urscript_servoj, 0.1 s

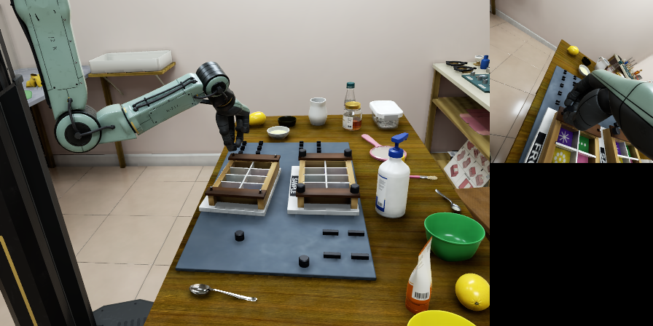R joints -9 -7 115 27 -82 -47, 451 164 109, 1 0 -100, 53 85 1, 12, tips 20 41 148, 31 72 150, 8 72 149, -13 51 67. Torso joints 714. Base. Camera 306 -961 577, 14 89 -43, 98 -19 -7
servoj([-0.1527, -0.1218, 2.0006, 0.4779, -1.4301, -0.8163])
rq_move(229)
set_thumb([0.020, 0.041, 0.148])
set_index([0.031, 0.072, 0.150])
set_middle([0.008, 0.072, 0.149])
set_ring([-0.013, 0.051, 0.067])
set_torso([0.714])
set_base([0.000, 0.000, 0.0000])

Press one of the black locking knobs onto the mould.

servoj([-0.1538, -0.1221, 1.9934, 0.4786, -1.4283, -0.8179])
rq_move(255)
set_thumb([0.023, 0.063, 0.140])
set_index([0.029, 0.060, 0.146])
set_middle([0.007, 0.062, 0.144])
